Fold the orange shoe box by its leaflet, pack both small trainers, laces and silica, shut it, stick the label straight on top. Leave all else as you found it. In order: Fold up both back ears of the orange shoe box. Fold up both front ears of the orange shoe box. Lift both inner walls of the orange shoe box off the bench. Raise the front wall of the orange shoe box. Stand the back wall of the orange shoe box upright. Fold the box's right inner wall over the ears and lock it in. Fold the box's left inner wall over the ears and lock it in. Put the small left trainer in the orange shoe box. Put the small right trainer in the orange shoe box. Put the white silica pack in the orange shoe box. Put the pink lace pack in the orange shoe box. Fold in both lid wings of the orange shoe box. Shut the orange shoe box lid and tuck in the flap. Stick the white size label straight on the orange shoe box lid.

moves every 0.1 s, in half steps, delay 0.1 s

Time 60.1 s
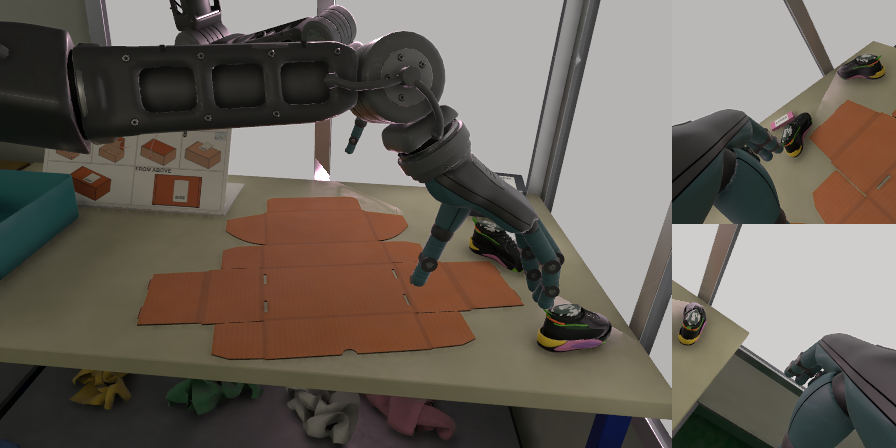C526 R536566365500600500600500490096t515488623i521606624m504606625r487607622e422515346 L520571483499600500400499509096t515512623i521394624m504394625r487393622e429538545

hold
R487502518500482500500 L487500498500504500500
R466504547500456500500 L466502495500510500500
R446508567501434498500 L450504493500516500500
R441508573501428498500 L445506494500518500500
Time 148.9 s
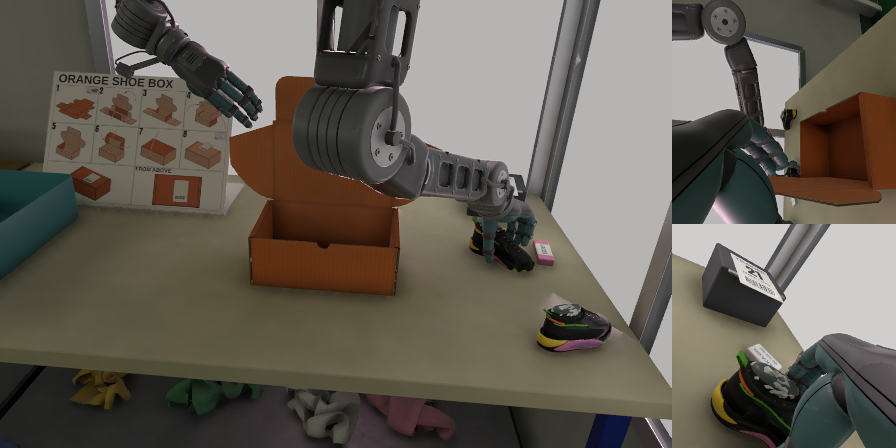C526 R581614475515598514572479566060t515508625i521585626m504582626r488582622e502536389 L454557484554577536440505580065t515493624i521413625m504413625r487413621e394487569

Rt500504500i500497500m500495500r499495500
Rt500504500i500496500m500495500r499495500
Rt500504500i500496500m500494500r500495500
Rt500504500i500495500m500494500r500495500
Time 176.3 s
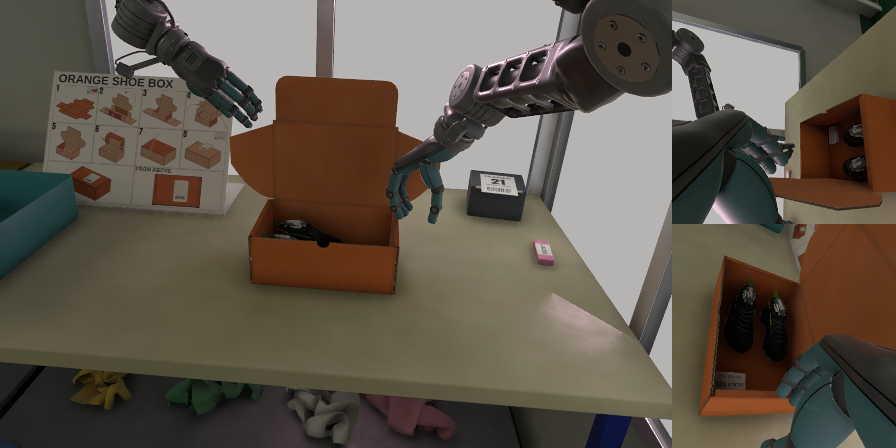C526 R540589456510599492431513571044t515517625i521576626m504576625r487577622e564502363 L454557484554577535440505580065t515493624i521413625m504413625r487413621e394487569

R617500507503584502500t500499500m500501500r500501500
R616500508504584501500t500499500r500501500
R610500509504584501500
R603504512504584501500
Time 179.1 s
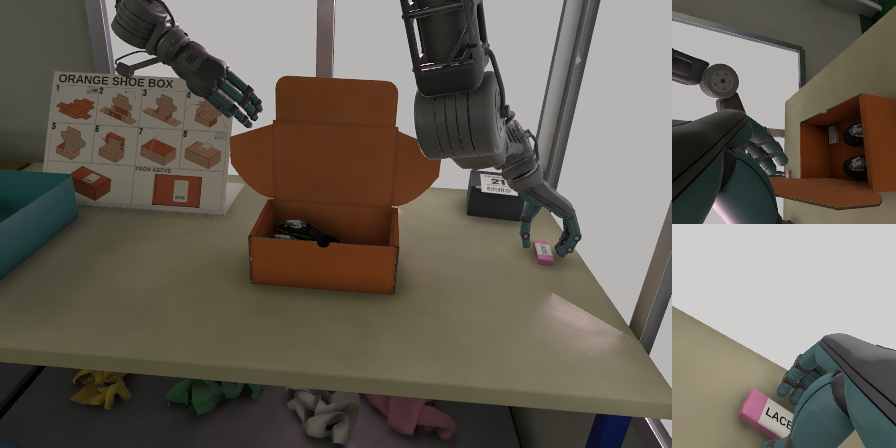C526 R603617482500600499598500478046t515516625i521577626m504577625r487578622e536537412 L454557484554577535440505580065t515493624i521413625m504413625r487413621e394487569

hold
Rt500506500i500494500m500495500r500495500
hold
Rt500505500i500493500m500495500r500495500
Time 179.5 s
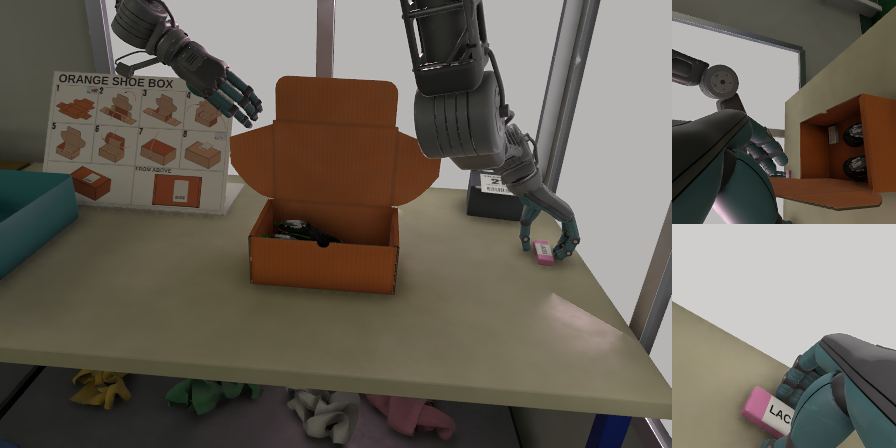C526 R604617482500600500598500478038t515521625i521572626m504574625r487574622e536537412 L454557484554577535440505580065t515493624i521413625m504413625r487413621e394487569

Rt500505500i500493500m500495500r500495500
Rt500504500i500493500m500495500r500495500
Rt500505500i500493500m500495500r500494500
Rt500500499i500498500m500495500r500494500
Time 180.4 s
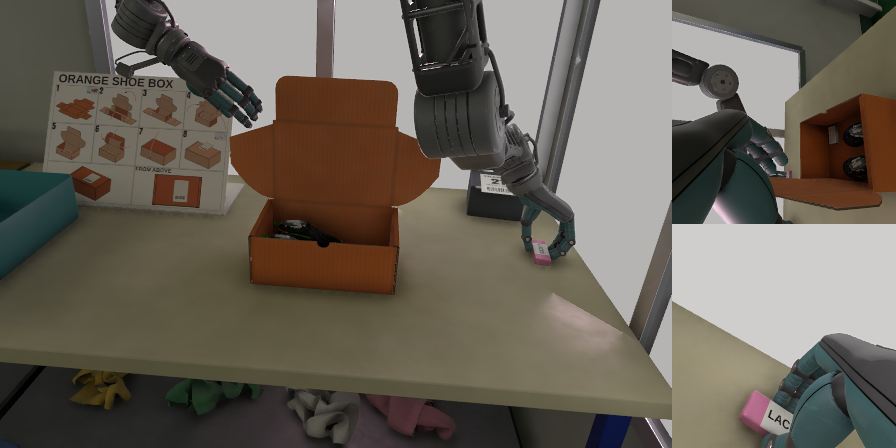C526 R604617482500600500598500478027t515522624i521564626m504564626r487564621e536537412 L454557484554577536440505580065t515493624i521413625m504413625r487413621e394487569

Rt500513497i499493498m500497498r500499500
Rr500498499
Ri500492498
Ri500492498
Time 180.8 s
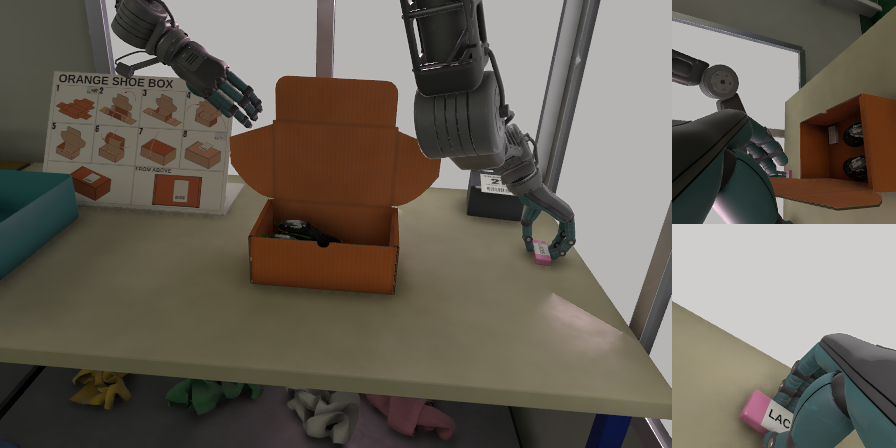C526 R604617482500600500598500478025t516524624i521563626m504564625r487564621e536537412 L454557484554577536440505580065t515493624i521413625m504413625r487413621e394487569

hold
hold
R498464499500498500500
R495432494500492500500
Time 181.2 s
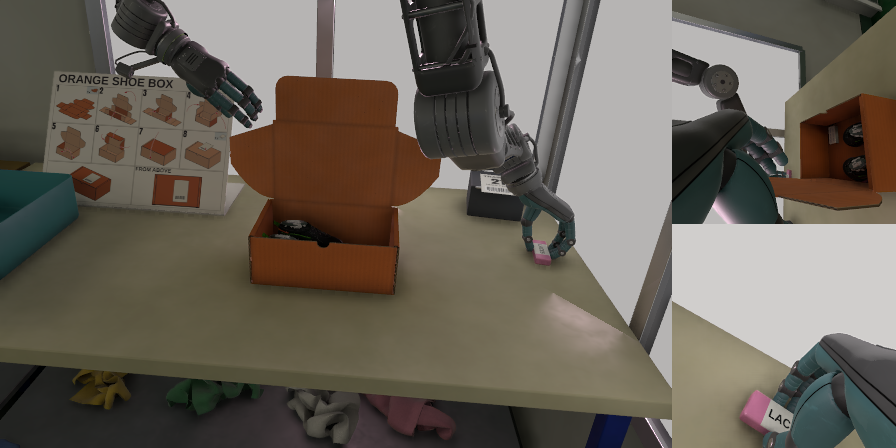C526 R604617482500600500598500478025t516524624i521563626m504564625r487564621e536537411 L454557484554577536440505580065t515493624i521413625m504413625r487413621e394487569

R485424476501470498500e504494414
R471442456501446498500
R457456441501426498500
R450464436501416498500
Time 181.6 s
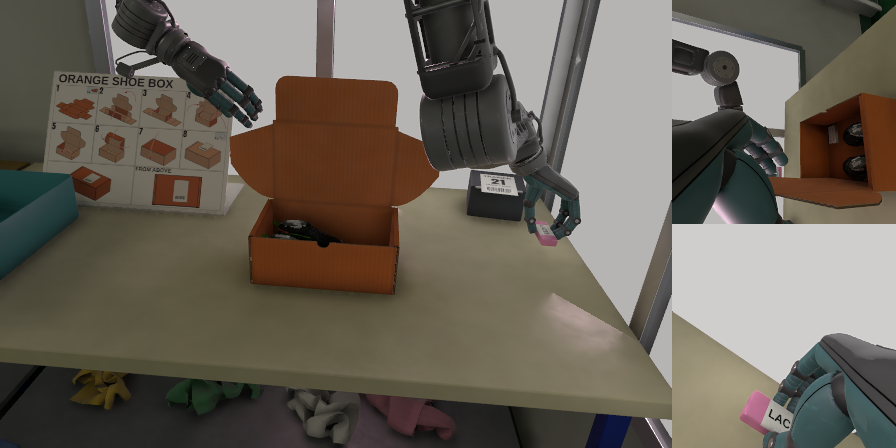C526 R600603476501600500600499504025t516524624i521563626m504564625r487564621e537534389 L454557484554577535440505580065t515493624i521413625m504413625r487413621e394487569

R448468436501412498500e541420354
R446468438501412498500e555402369
R436470445500412500500
R424472454502414501500
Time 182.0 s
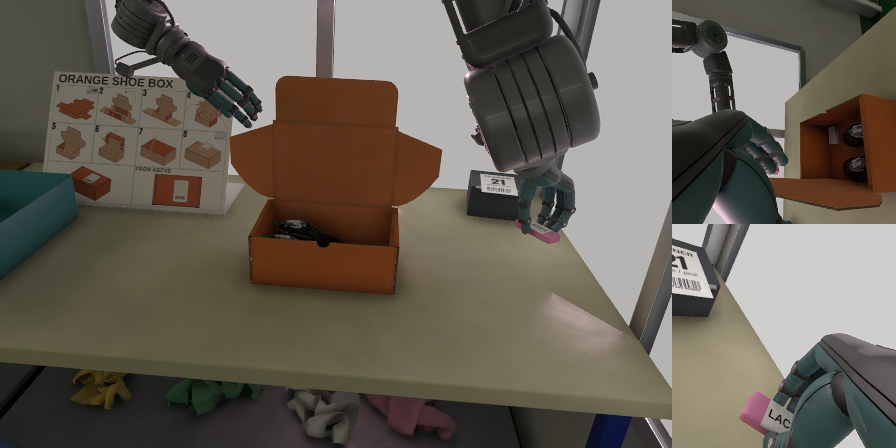C526 R589596464503600502580497560025t516524624i521563626m504564625r487564621e546516363 L454557484554577535440505580065t515493624i521413625m504413625r487413621e394487569

R408478467502418501500
R397482478503422500500
R379486492503424502500
R367490501503426502500
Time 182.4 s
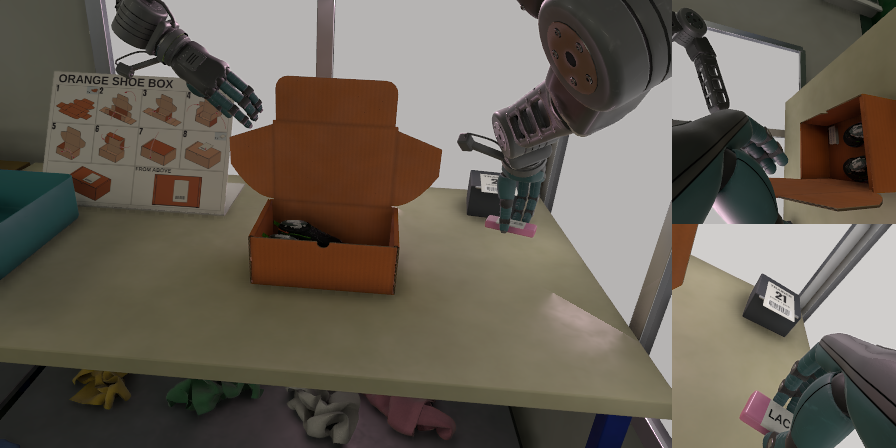C526 R569591459502600504535496593025t516524624i521563626m504564625r487564621e553501354 L454557484554577535440505580065t515493624i521413625m504413625r487413621e394487569

R360492508503426502500
R357494511502426501500
R356492513502428501500
R358494514503430502500
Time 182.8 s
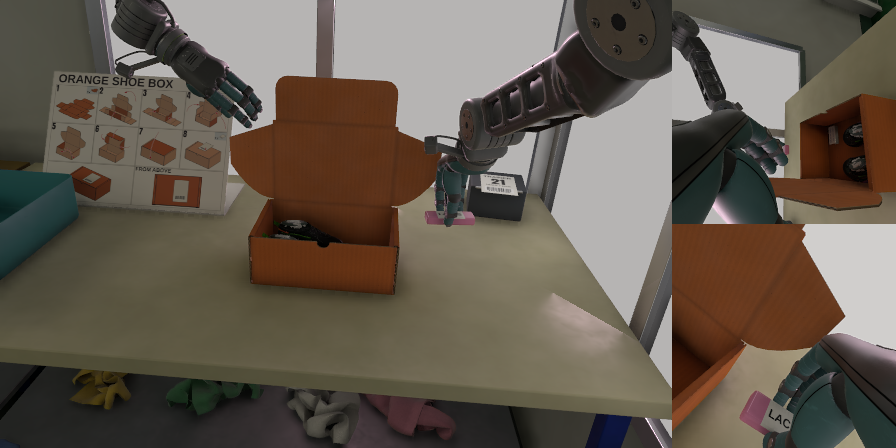C526 R541590461499600506485494599025t516524624i521563626m504564625r487564621e559500357 L454557484554577535440505580065t515493624i521413625m504413625r487413621e394487569

R372508512503436502500
R396528513502446501500e524540562
R432558512500464500500
R464582511500480500500
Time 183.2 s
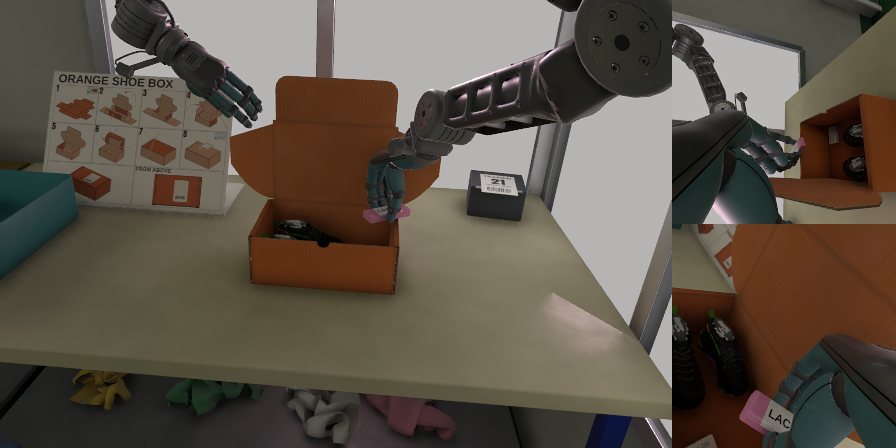C526 R517593464496600506447493584025t516524624i521563626m504564625r487564621e563507368 L454557484554577536440505580065t515493624i521413625m504413625r487413621e394487569

R488592506
R498586503i500491497m500499500
R500570503
R502556501t500509498i500493498r500499500
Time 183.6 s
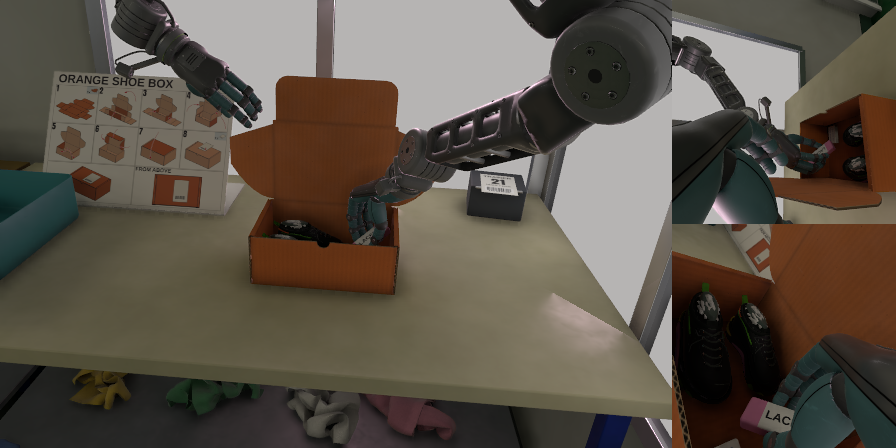C526 R514610465496600506442493581024t515524624i521563626m504564625r487564621e562514376 L454557484554577536440505580065t515493624i521413625m504413625r487413621e394487569

R502534501t500503500i500498500m500499500
Rt501499500i500502500m500501500r500501500
Rt501497500i499504500m500503499r500502499
Rt501495500i499505500m500505499r500504499
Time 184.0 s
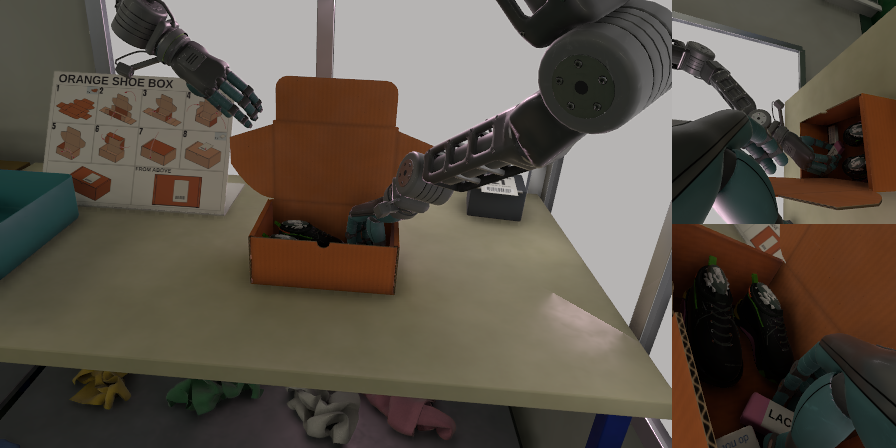C526 R514616465496600506442493581027t515523624i522565626m504565625r487566622e562516378 L454557484554577536440505580065t515493624i521413625m504413625r487413621e394487569

Rt500494500i500510500m500507500r500509500
Rt500497500i500507500r500507500
Rt500501500
Rt500502500
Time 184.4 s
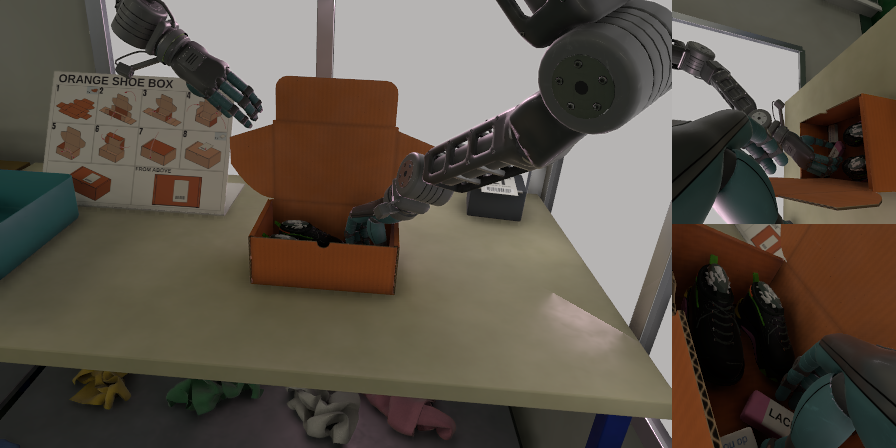C526 R514616465496600506442493581040t515518624i521574626m504573625r487574621e561516378 L454557484554577536440505580065t515493624i521413625m504413625r487413621e394487569

hold
Ri500499499
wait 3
R500462500
R494428498500504500500t499494500i500507500m500507500r501507501
R476418489494516498500t499493500m500508500
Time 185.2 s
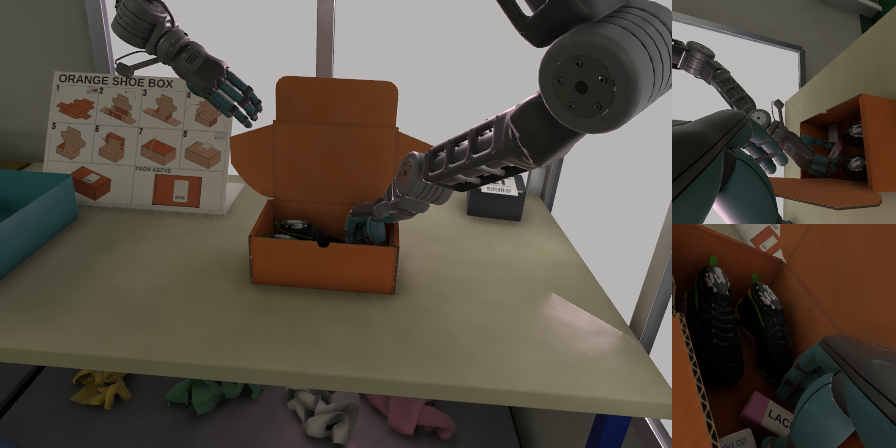C526 R514611466496600506442493581039t515520624i521573625m504573625r487574621e561514374 L454557484554577536440505580065t515493624i521413625m504413625r487413621e394487569

R453434480488532496500i500506500
R429456478483544493500e402522437
R419474478482552491500e386530453
R411490482482556491500e371536469
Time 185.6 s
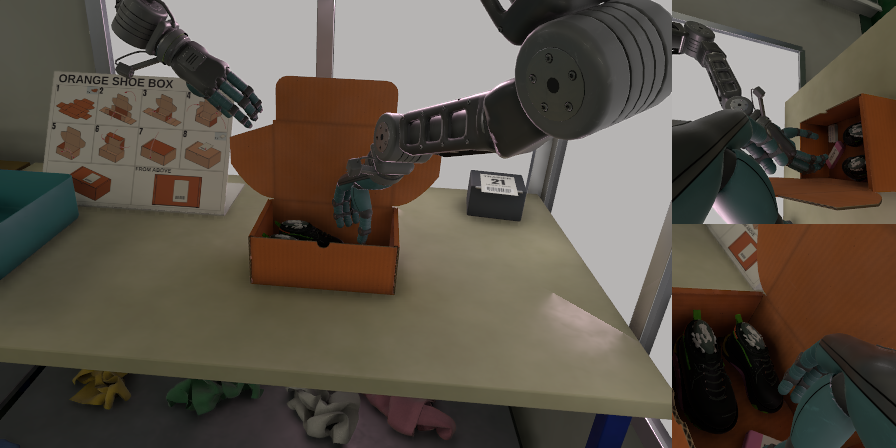C526 R504599461500600498463502593053t515513624i521581625m504581625r488581622e543517362 L454557484554577535440505580065t515493624i521413625m504413625r487413621e394487569

R402502487482556494500
R413520493485544494500
R442538497491528496500
R476550499497512498500
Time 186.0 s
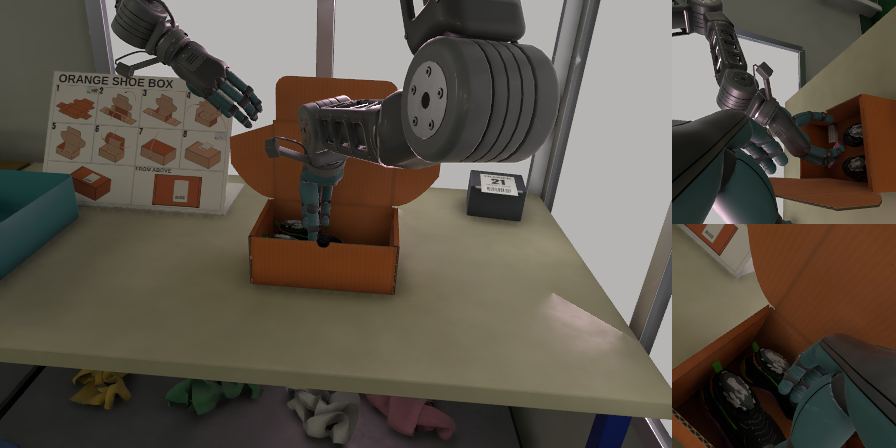C526 R487601459500599486497514599053t515513624i521581625m504581625r488581622e520523361 L454557484553577536440505580065t515493624i521413625m504413625r487413621e394487569

R494558498
R498548499500500500500t500506500i500495500m500495500r500495500
R500526500
Ri500496500m500496500r500495500
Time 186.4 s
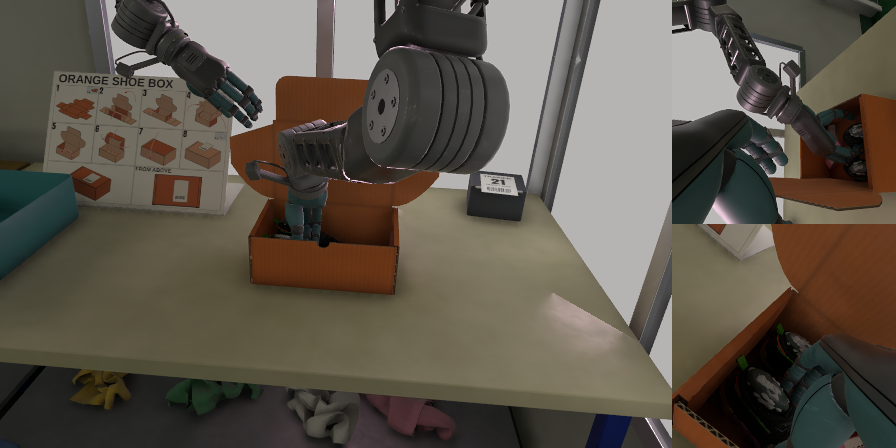C526 R485611458500599485500515599047t515516624i521578625m504577625r488578622e518525363 L454557484554577536440505580065t515493624i521413625m504413625r487413621e394487569

Rt500504500i500496500m500496500r500494500
Rt500504500i500496500m500496500r500494500
Ri500496500m500496500r500494499
Rt500499500i500501500m500496500r500494499
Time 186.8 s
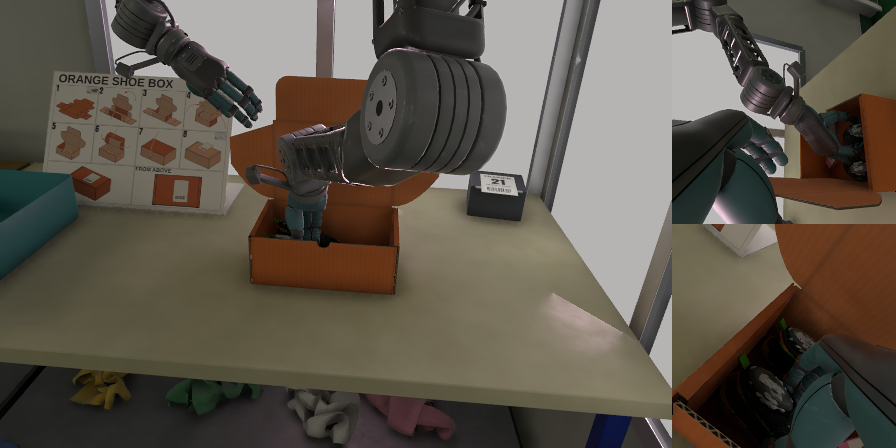C526 R485611458500599485500515599038t515520624i521574625m504572625r488571622e518525364 L454557484554577536440505580065t515493624i521413625m504413625r487413621e394487569

Rm500499500r500499500
Rt501509499i500496500
Rt501518497i500491499m500498499r500498499
Rt501519496i500490499m500496499r500496499
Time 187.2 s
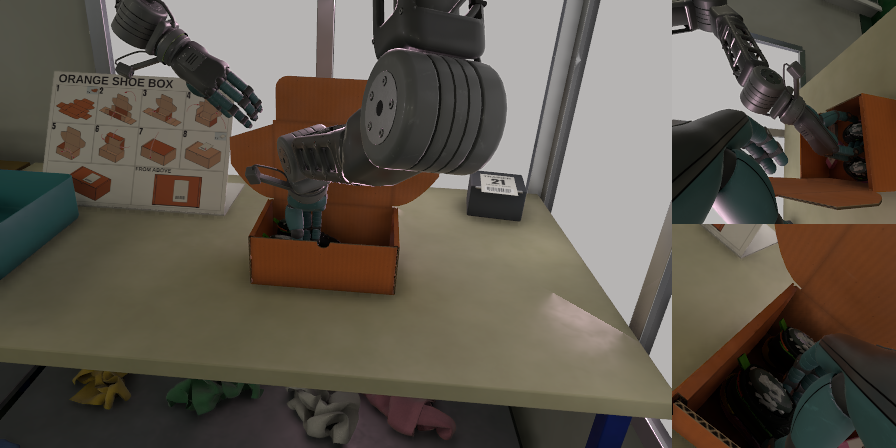C526 R485611458500599485500515599037t515521624i521573625m504571625r488570622e518525364 L454557484554577536440505580065t515493624i521413625m504413625r487413621e394487569

Ri500491498m500495498
Rt501518496i500488498m501493499
hold
Rt501518496m500494499r500496499
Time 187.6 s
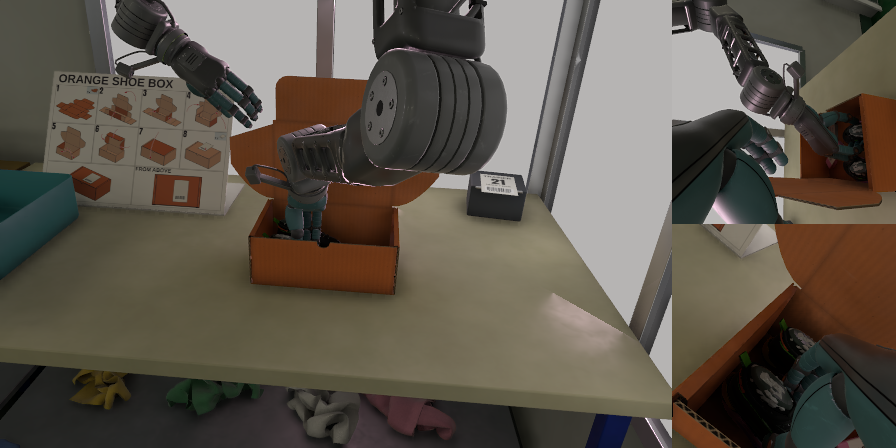C526 R485611458500599485500515599032t516523624i521571625m504569625r488568622e518525364 L454557484554577536440505580065t515493624i521413625m504413625r487413621e394487569

Rt501519495i499489497m500494498
Rt501520495i499488497m500493498
R502500501t501520495i499487497
R510500500t501520494
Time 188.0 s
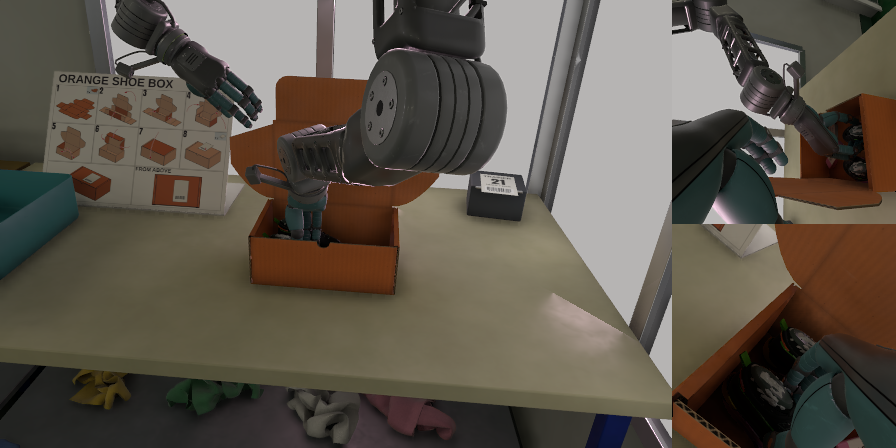C526 R485611458500599485500515599029t516525624i521570625m504568625r488567621e518525364 L454557484554577536440505580065t515493624i521413625m504413625r487413621e394487569

R517498500t500515496i500491498m500495499
R516498499t500505499i500497499m500499499r500499500
Rt500498500i500502500m500502500r500502500
Rt500496500i500504500m500504500r500504500
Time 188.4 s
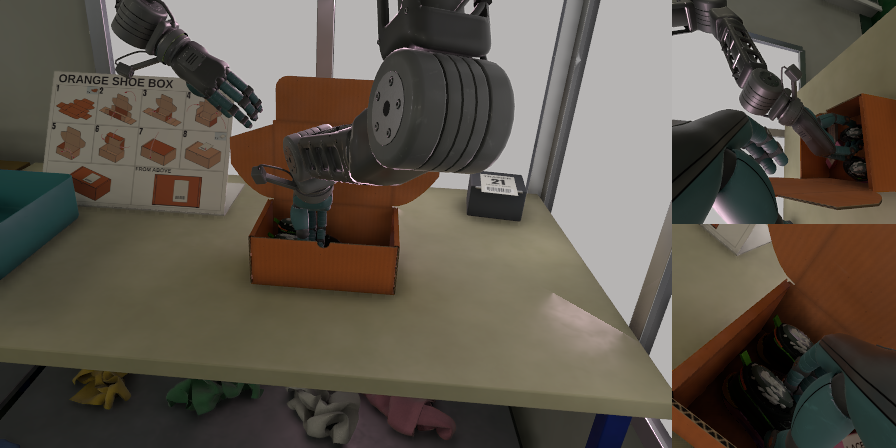C526 R488611458500599485500515599028t515526624i521570625m504567625r488566621e519524363 L454557484554577535440505580065t515493624i521413625m504413625r487413621e394487569

Rt500494500i500506500m500506500r500506500
Rt500491500i500508500m500509500r500511500
Ri500505500
hold
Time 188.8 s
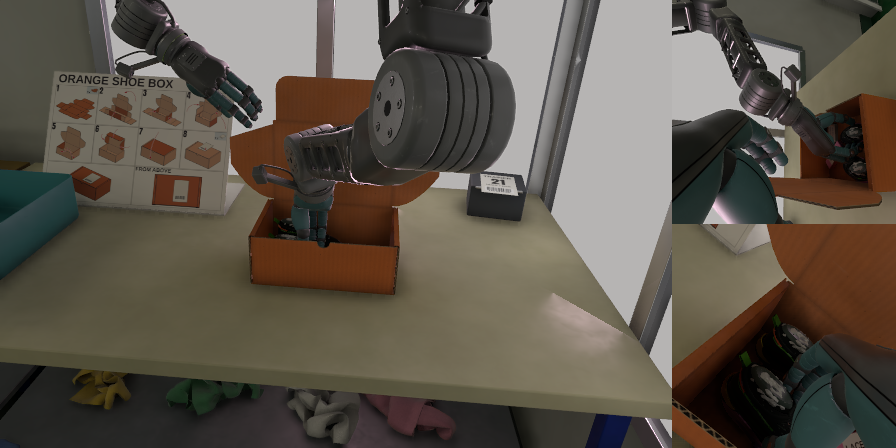C526 R487611458500599485500515599044t515518624i521578625m504576625r488576621e519524363 L454557484554577536440505580065t515493624i521413625m504413625r487413621e394487569

hold
Rm500502500
Rm500502500
Rm500502501
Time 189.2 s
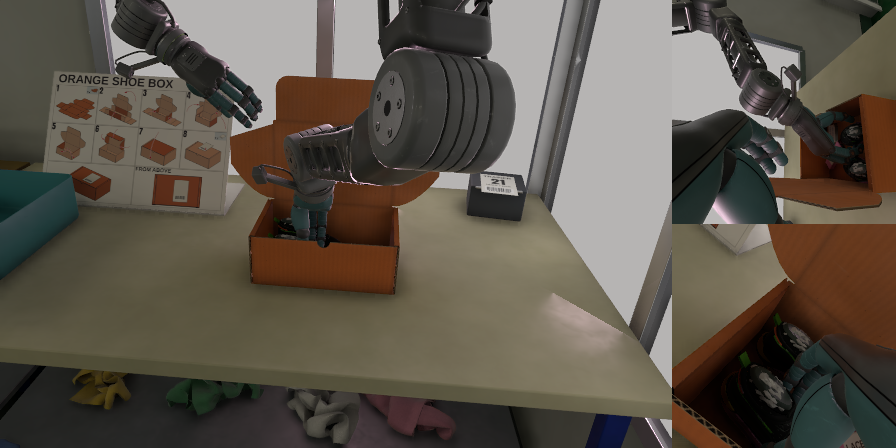C526 R487611458500599485500515599049t515515624i521578625m504579625r488579621e519524363 L454557484554577535440505580065t515493624i521413625m504413625r487413621e394487569

hold
hold
R500458500500498500500m501501500
R506418499500494500500
R515412496503476500500m500499500 L502500501
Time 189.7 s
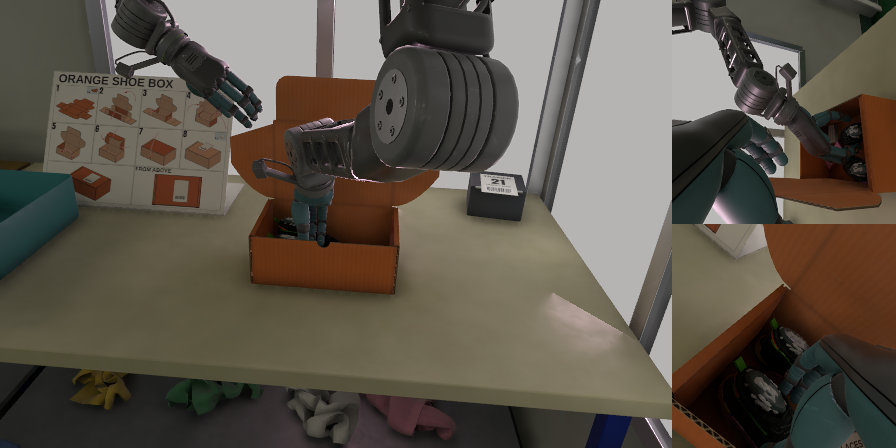C526 R488603458501599485498515599049t515515624i521578625m505580626r488579621e521523361 L454557484554577535440505580065t515493624i521413625m504413625r487413621e394487569

R529436494505454496500
R542458494509432494500e610472506 L502500504
R552472491511420496500
R556480489511416496500
